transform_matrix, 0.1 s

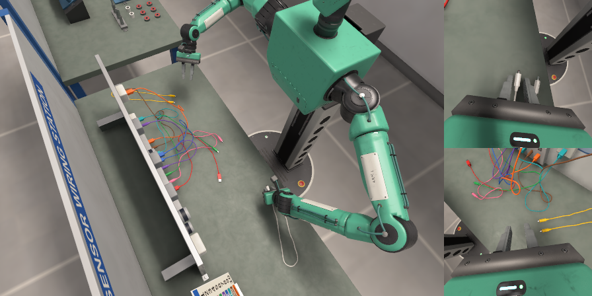R 398 -413 178, 36 45 -82, 78 -62 0, 28. L 313 246 16, -15 -56 -82, -96 27 -1, 24. Base. Camera 754 497 1216, -26 -40 -88, -87 49 3
right matrix: 0.511 0.782 0.357 0.398 0.640 -0.624 0.449 -0.413 0.573 -0.001 -0.819 0.178; gripper: 0.028
left matrix: -0.225 -0.962 -0.152 0.313 -0.784 0.271 -0.558 0.246 0.578 -0.006 -0.816 0.016; gripper: 0.024
base: 0.000 0.000 0.000

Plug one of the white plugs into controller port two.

right matrix: 0.512 0.782 0.357 0.398 0.640 -0.624 0.449 -0.413 0.573 -0.001 -0.819 0.178
left matrix: -0.225 -0.963 -0.151 0.313 -0.784 0.271 -0.558 0.245 0.578 -0.007 -0.816 0.015; gripper: 0.000
